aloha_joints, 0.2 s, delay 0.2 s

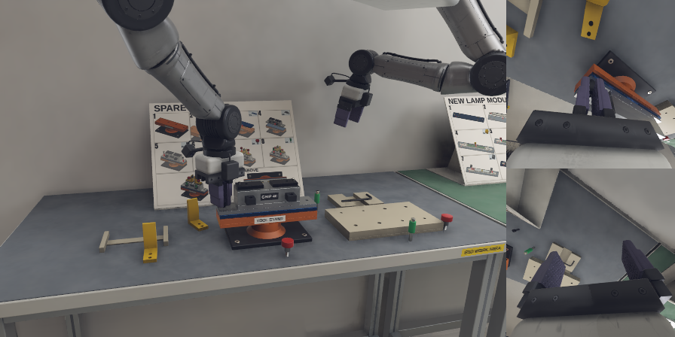R joints -40 0 0 140 -1 -87 0, 188 -233 209, 23 0 -97, 0 -100 0, 94. L joints 50 52 -117 109 36 -51 -111, 268 281 90, 0 0 -100, -27 -96 0, 9. Torso joints 652. Base. Camera -242 880 392, 55 -78 -28, -82 -58 0
[0.880, 0.909, -2.049, 1.899, 0.624, -0.891, -1.945, 0.09, -0.698, -0.008, -0.002, 2.438, -0.010, -1.513, -0.003, 1.00, 0.652, 0.000, 0.000, 0.000]

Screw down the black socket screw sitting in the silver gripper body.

[0.941, 0.880, -2.137, 1.903, 0.620, -0.867, -2.218, 0.25, -0.698, -0.008, -0.003, 2.439, -0.010, -1.513, -0.003, 1.00, 0.652, 0.000, 0.000, 0.000]
